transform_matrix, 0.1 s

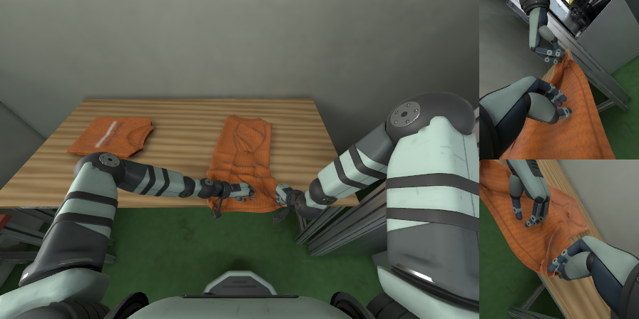R 421 -151 58, 3 1 -100, 97 24 3, 0, tips 6 39 101, 16 28 99, 2 44 108, -9 33 99. L 449 -33 18, 7 -34 -94, -25 91 -34, 13, tips 12 -27 104, 18 -52 105, 3 -52 105, -11 -53 102. Base. Head 0 52. Camera 130 0 689, 61 0 -79, 0 -100 0
right matrix: -0.243 0.970 0.026 0.421 0.970 0.242 0.008 -0.151 0.001 0.027 -1.000 0.058; gripper: 0.000; thumb: 0.006 0.039 0.101; index: 0.016 0.028 0.099; middle: 0.002 0.044 0.108; ring: -0.009 0.033 0.099
left matrix: -0.966 -0.249 0.073 0.449 -0.259 0.905 -0.337 -0.033 0.018 -0.344 -0.939 0.018; gripper: 0.013; thumb: 0.012 -0.027 0.104; index: 0.018 -0.052 0.105; middle: 0.003 -0.052 0.105; ring: -0.011 -0.053 0.102
base: 0.000 0.000 0.000
head: -0.001 0.906

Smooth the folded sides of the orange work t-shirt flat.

right matrix: -0.243 0.970 0.026 0.421 0.970 0.243 0.008 -0.150 0.001 0.027 -1.000 0.058; thumb: 0.018 0.069 0.081; index: 0.014 0.017 0.091; middle: 0.005 0.025 0.097
left matrix: -0.966 -0.249 0.073 0.448 -0.259 0.906 -0.335 -0.033 0.018 -0.343 -0.939 0.015; thumb: 0.013 -0.026 0.105
head: 0.002 0.907
